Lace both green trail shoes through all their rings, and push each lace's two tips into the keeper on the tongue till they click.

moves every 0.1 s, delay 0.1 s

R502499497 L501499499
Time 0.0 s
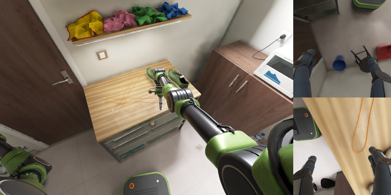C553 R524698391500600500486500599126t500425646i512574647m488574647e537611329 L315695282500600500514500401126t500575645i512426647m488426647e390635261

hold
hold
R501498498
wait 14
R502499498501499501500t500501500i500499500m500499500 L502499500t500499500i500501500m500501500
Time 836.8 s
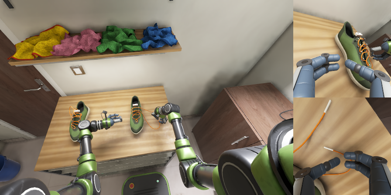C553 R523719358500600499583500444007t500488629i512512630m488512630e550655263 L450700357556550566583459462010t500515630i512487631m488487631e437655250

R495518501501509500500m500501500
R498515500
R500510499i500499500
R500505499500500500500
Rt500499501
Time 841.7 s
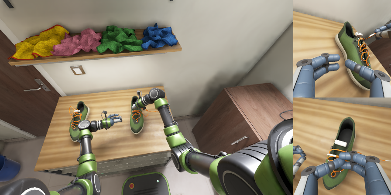C553 R484687370473590534588508547000t500497627i512502629m488502629e543651278 L450700356556550566583458462010t500515630i512487631m488487631e437655249

hold
hold
hold
hold
R500500504502499495500
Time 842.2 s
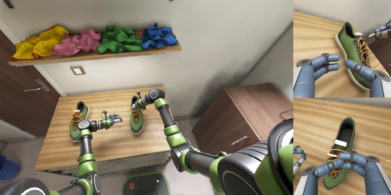C553 R484687370473590534588508547000t500497627i512502629m488502629e543651278 L450700356556550566583458462010t500515630i512487631m488487631e437655249

R500501509504497490500
R499502513505496486500
R500504514505496484500
R499508511503497488500
R500512506502498492500
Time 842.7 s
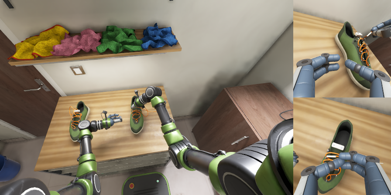C553 R484688374484591538586495550000t500497627i512502629m488502629e540650282 L450700356556550566583459462010t500515630i512487631m488487631e437655250

R499514502
R498513499
R498509498
hold
hold
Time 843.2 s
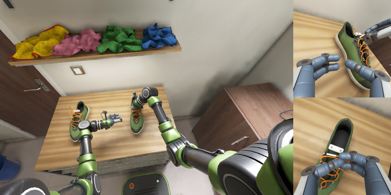C553 R484693375489592539585488551000t500497627i512502629m488502629e538649283 L450700356556550566583459462010t500515630i512487631m488487631e437655249

hold
hold
R499501498
R498502497
R496503497
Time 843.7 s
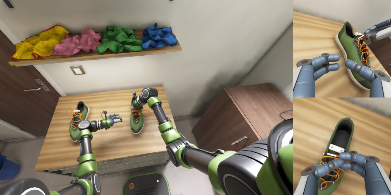C553 R484694375489591539585488551000t500497627i512502629m488502629e538649283 L450700356556550566583458462010t500515630i512487631m488487631e437655249

R495502497
R495502498
R495502498
hold
hold
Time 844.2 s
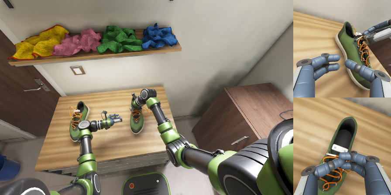C553 R482695375489592539585488551000t500497627i512502629m488502629e538649283 L450700356556550566583458462010t500515630i512487631m488487631e437655249

hold
hold
R499500498500501499500
R497500497500502498500
R496500496500504496500
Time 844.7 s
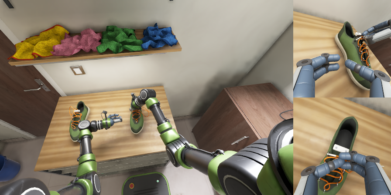C553 R481695374490592539585488551000t500497627i512502629m488502629e537649283 L450700356556550566583458462010t500515630i512487631m488487631e437655249

R495500496501505495500
R495500496501505495500
R494500496501505495500
R493500496501506494500
R492500496501505494500
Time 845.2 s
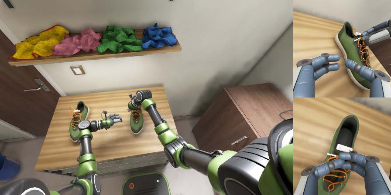C553 R479696373499592540587481545000t500497627i512502629m488502629e536649283 L450700356556550566583458462010t500515630i512487631m488487631e437655249

R493500497501504496500
hold
hold
R501499499
hold
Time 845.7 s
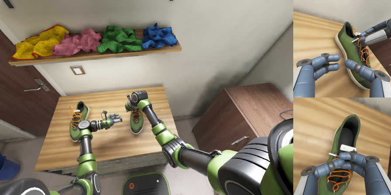C553 R477696373505591541588477541000t500497627i512502629m488502629e534648283 L450700356556550566583458462010t500515630i512487631m488487631e437655249

hold
Rt500507495i500494496m500495496
R502499499t500501499i500499499m500500499
R502498498t500495502i500506501m500506501
R503497498t500492502i500508501m500508501 L501499500500501500500
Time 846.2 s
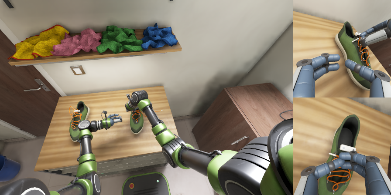C553 R477696373505591541588477541000t500496627i512503630m488503629e533648283 L450700356556550566583458462010t500515630i512487631m488487631e437655249

R503493498t500493502m500506501 L505497504496504501500
R504489498 L509495511492509502500
R508485500t500499501 L514492519487515502500
R514483501 L518490526484520502500
R522484503 L521489529482524501500
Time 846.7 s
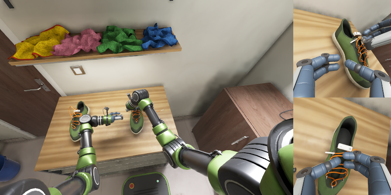C553 R479692372505591541588477541004t500489629i512510630m488509630e534649283 L453699360562556555579456457010t500515630i512487631m488487631e435653256

R526486504 L524489529482524501500
R522490503 L527492523485520500500
L528496515490513500500
L521499507494507500500
hold
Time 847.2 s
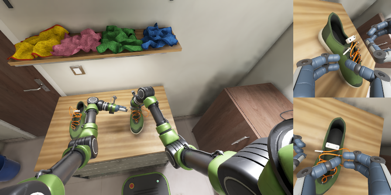C553 R486688373504591541588477541004t500489630i512510630m488509630e537649281 L463696369572565524566446447010t500515630i512487631m488487631e430641284

hold
hold
L501499499
hold
R507499500499499502500t500497500i500503500m500504500 L500497499499500503500
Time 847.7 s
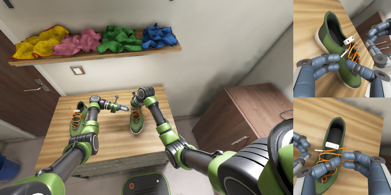C553 R486688373505591541588477541004t500489630i512510630m488509630e537649282 L465696370573565522565445447010t500515630i512487631m488487631e431638288

R517498500499497505500 L499492499495501509500
R531498502498493512500i500503500 L499488499491501516500
R544499506497488519500 L501487500487501522500
R545505510497483527500 L504490500485501525500
R534513514498479535500 L507495501486501524500
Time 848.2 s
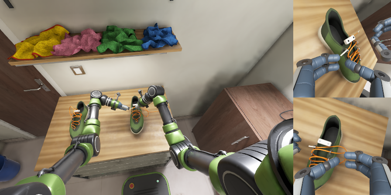C553 R496688375488592538586491550010t500486630i512513630m488513630e542650281 L465694370560579513573452451010t500515630i512487631m488487631e433639287

R519519516500478539500 L508499502489501519500
R505521517501479539500
R498519516503482534500
R495515512504487527500
R495510507503492518500
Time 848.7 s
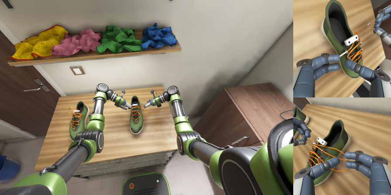C553 R499695381436573526563529572010t500486630i512513631m488513630e549646291 L466694370543590503582463456010t500515630i512487631m488487631e436637290

R497505502502496510500
hold
hold
hold
hold
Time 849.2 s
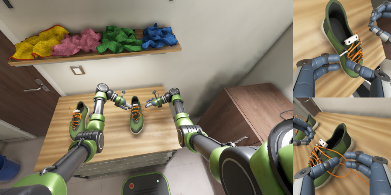C553 R499697382427563524555535576010t500486630i512513631m488513630e551642299 L466694370543590503581463456010t500515630i512487631m488487631e437637291

hold
hold
R499499498
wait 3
L502503498501499498500
L503508498502498495500
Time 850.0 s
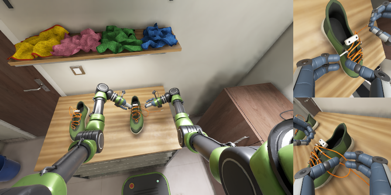C553 R498697382427564524555535576010t500486630i512513631m488513630e551643299 L466694370543590503581463456010t500515630i512487631m488487631e437637291

L504511498503497493500
L504511498504497493500
L504510499503497495500
L504508499
L504506499
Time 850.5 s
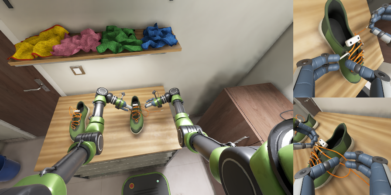C553 R498697382427564524555535576010t500486630i512513631m488513630e551643299 L468698370550586508580458457010t500515630i512487631m488487631e436638289

L503505499501500499500
L502503499
hold
hold
hold
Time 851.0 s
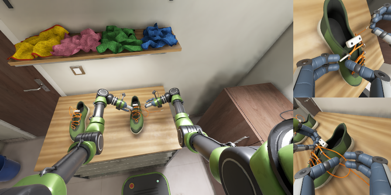C553 R498697382427564524555535576010t500486630i512513631m488513630e551643299 L469700370551586509580457457010t500514630i512487631m488487631e436638289

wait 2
Lt500495500i500505500m500505500
hold
Lt500495500i500505500m500505500
Lt500495500i500505500m500505500
Lt500495500i500505500m500505500
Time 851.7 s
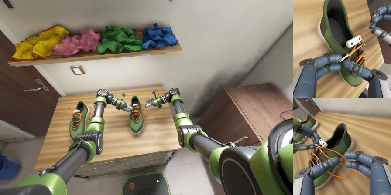C553 R498697382427564524555535576010t500486630i512513631m488513630e551643299 L469700370551586509580457457001t500510630i512491631m488492631e436638289

Lt500495500i500505500m500505500
Lt500499500i500501500m500501500
Lt500497497i500503498m500502498
hold
Lt500496498i500504498m500503498
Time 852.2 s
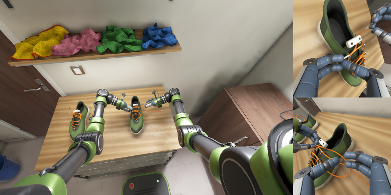C553 R498697382427564524555535576010t500486630i512513631m488513630e551643299 L469700370551586509580457457000t500505629i512495631m488496631e436638289

Li500503498
hold
hold
hold
L498498498
L494497498
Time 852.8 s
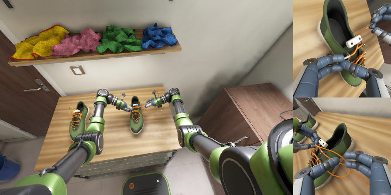C553 R498697382427564524555535576010t500486630i512513631m488513630e551643299 L469700370551586509580457457000t500504629i512496631m488496630e436638289

L487496496501500501500
L480494493502499502500
L475494491504499502500
L474493490505498502500
L479494491504499502500
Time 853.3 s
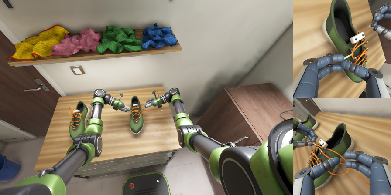C553 R498697382427564524555535576010t500486630i512513631m488513630e551642298 L463698369549586511581459457000t500504629i512496631m488496630e435640286

L487496494
R500499499
hold
hold
hold
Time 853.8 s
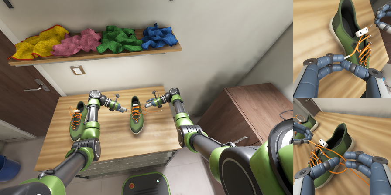C553 R498697382427564524555535576010t500486630i512513631m488513630e551642299 L458697367548587514582462456000t500504629i512496631m488496630e433642283

L492502491498498503500
L482505482496495506500
L467510469493491511500
L455514459490487515500
L445518450488484519500
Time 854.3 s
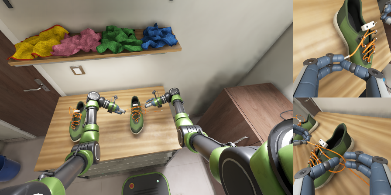C553 R498697382427564524555535576010t500486630i512513631m488513630e551642299 L453699363542590513585465461000t500504629i512496631m488496630e433645278

L440520445488482522500
L440520444489482522500
L443519447490482522500
R500499499 L452515456492485518500
L465513467494489514500
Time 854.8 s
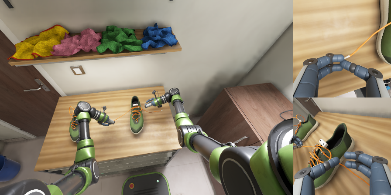C553 R498697382427564524555535576010t500486630i512513631m488513630e551642299 L429707342513599505598487487000t500504629i512496631m488496630e434652260

L484515484496493509500
L502519500
L516526512
L523530517
L520530514
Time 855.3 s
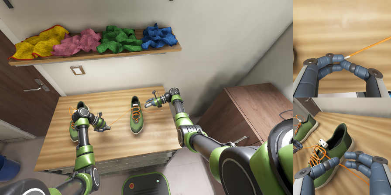C553 R498697382427564524555535576010t500486630i512513631m488513630e551642299 L422715336500600500600500498000t500504629i512496631m488496630e435653256

L513525509
L506516503
hold
hold
hold
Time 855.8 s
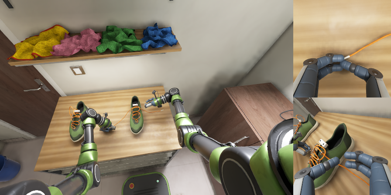C553 R498697382427564524555535576010t500486630i512513631m488513630e551642299 L427724340500600500600500498000t500504629i512496631m488496630e435652259

hold
hold
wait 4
Lt500501500i500500499m500500499
Lt500507500i500494499m500494500
Lt500511501i500490500m500490501
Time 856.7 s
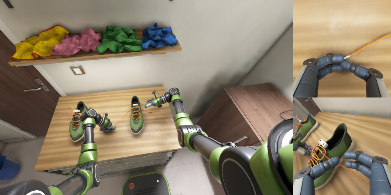C553 R498697382427564524555535576010t500486630i512513631m488513630e551642299 L427724340500600500600500498000t500504629i512495631m488495630e435652259

Lt500510501i500491500m500491501
hold
hold
hold
hold
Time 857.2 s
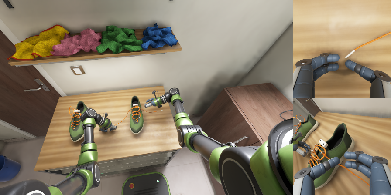C553 R498697382427564524555535576010t500486630i512513631m488513630e551642299 L427724340500600500600500498012t500515630i512486631m488486631e435652259

hold
L500499499
L500493499501500500500
L501487499502502500500
L502483501503510499500
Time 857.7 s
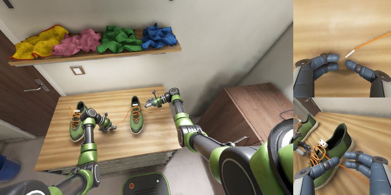C553 R498697382427564524555535576010t500486630i512513631m488513630e551642299 L427723340500600500600500498013t500516630i512485631m488486631e435652259

L504484502504520499500
L507487504507534501500
L509491506511544503500
L511494507516551508500
L513495506520555513500
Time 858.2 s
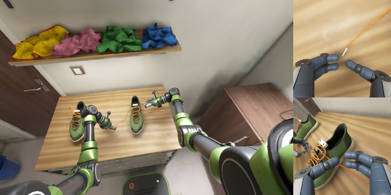C553 R498697382427564524555535576010t500486630i512513631m488513630e551642299 L430718342500599510592504460013t500516630i512485631m488486631e436652260

L513495506520557517500
L514494507518558519500
L514494508513559520500
L513495509507559521500
L513495510501560521500
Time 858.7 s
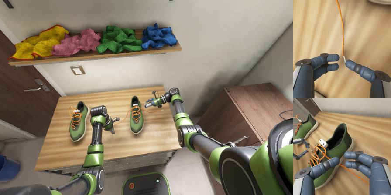C553 R498697382427564524555535576010t500486630i512513631m488513630e551642299 L434716346497593536532535412013t500516630i512485631m488486631e440654256

L513495511496560521500
L513494511491559520500
L513494511485559519500
L513494511479558517500
L512494511475556515500
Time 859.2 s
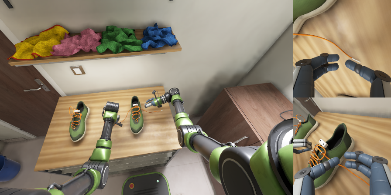C553 R498697382427564524555535576010t500486630i512513631m488513630e551642299 L440714351500596529447524419013t500516630i512485631m488486631e444652261

L511494510477554511500
L510494509481550506500
L508495506486542502500
L506496504492533500500
L503498502496520499500
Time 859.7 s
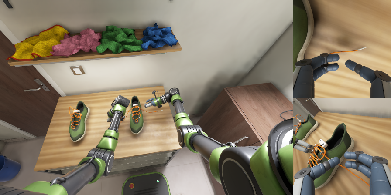C553 R498697382427564524555535576010t500486630i512513631m488513630e551642299 L444712354499600502405499470013t500516630i512485631m488486631e448648272

hold
L500499499
L500499499500501500500
hold
hold
L492506494500501500500t500498499i500501499m500501499
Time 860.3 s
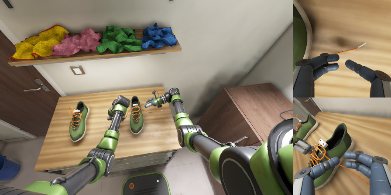C553 R498697382427564524555535576010t500486630i512513631m488513630e551642299 L445712355500600500401500483013t500516630i512485631m488486631e449648272

L483513489500502500500t500495497i500504498m500504498
L474520484500503500500t500498499i500501499m500502499
L470522482500504500500t500496498i500504499m500504499
L475522485t500501502i500501501m500500501
L482520489501502500500t500499500i500501500m500501500
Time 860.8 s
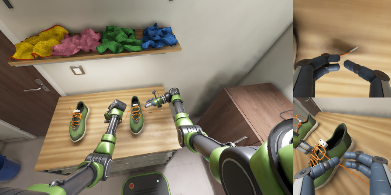C553 R498697382427564524555535576010t500486630i512513631m488513630e551642299 L437718350500600500401500486005t500512627i512488629m488489629e446650268

L491518494t500502502i500499501m500499501
L496515496t500501501
L499510498
L499505499500500500500
L500502499
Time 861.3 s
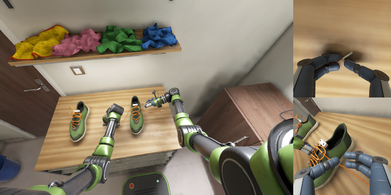C553 R498697382427564524555535576010t500486630i512513631m488513630e551642299 L433725349500600500401500488007t500512629i512488630m488488630e445651266

hold
hold
Lt500497501i500505500m500505500
hold
Lt500497501i500505500m500505500
Lt500497501i500505500m500505500
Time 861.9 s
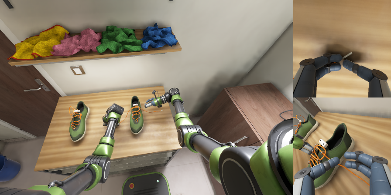C553 R498697382427564524555535576010t500486630i512513631m488513630e551642299 L433725349500600500401500488000t500509628i512492630m488492630e445650266

Lt500497501m500503500
Lt500499500i500501499m500501499
Lt500495497i500505497m500505497
Lt500491494i500508495m500508495
Lt500490493i500509495m500509495
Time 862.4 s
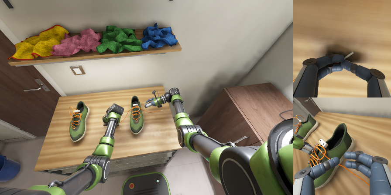C553 R498697382427564524555535576010t500486630i512513631m488513630e551642299 L433725349500600500401500488000t500505627i512496629m488497629e445650266

hold
Lt500492495
hold
hold
hold
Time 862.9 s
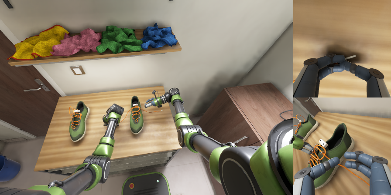C553 R498697382427564524555535576010t500486630i512513631m488513630e551642299 L433725349500600500401500488000t500504626i512497629m488499628e445650266

Lt500495497i500505498m500504498
Lt500498500i500503500m500502500
Li500503499
Lt500496498i500504498m500503498
L500498499t500494497i500505497m500505497
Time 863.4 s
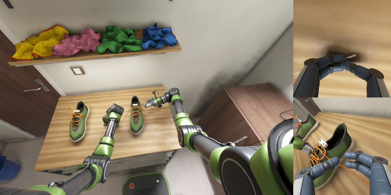C553 R498697382427564524555535576010t500486630i512513631m488513630e551642299 L433725349500600500401500488000t500504627i512497630m488498630e445650266

L500494499t500493496i500506497m500506497
L501487501502500497500t500493495i500507496m500506496
L504479504506499492500t500492495m500507496
L509470509511497485500
L514462515516495476500
